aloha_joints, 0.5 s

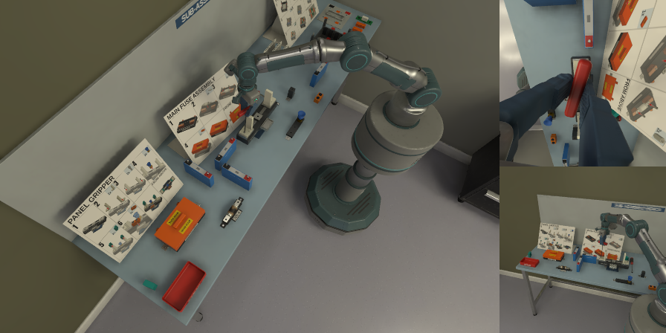R joints -53 56 49 0 75 145, 477 582 264, 0 -1 -100, 100 -3 0, 17. Torso joints 306. Base. Camera -131 1174 1334, 32 -35 -88, -66 -75 6
[-0.919, 0.979, 0.857, -0.006, 1.309, 2.526, 0.19, 0.306, 0.000, 0.000, 0.000]

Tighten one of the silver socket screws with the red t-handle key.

[-0.932, 0.980, 0.854, -0.010, 1.301, 1.361, 0.00, 0.306, 0.000, 0.000, 0.000]
